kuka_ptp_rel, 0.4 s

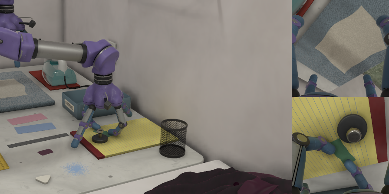R joints 53 4 27 31 -92 -91, 752 -301 8, 4 2 -100, -41 91 0, 36, tips 0 -28 162, 145 0 158, 0 27 162, -145 0 158. L joints 27 0 92 106 164 -164, 604 258 151, 0 0 -100, 0 -100 0, 195, tips 0 110 179, 110 0 179, 0 -110 179, -110 0 179. Camera 111 -1534 621, 51 79 -33, 85 -53 5

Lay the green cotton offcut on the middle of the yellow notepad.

R: GRIP(50.0)
R: SET_thumb({thumb_x 0.0, thumb_y -0.7, thumb_z -0.2})
R: SET_index({index_x -2.4, index_y 0.0, index_z 1.8})
R: SET_middle({middle_x -0.3, middle_y -2.5, middle_z -1.2})
R: SET_ring({ring_x 2.9, ring_y 0.0, ring_z 2.5})
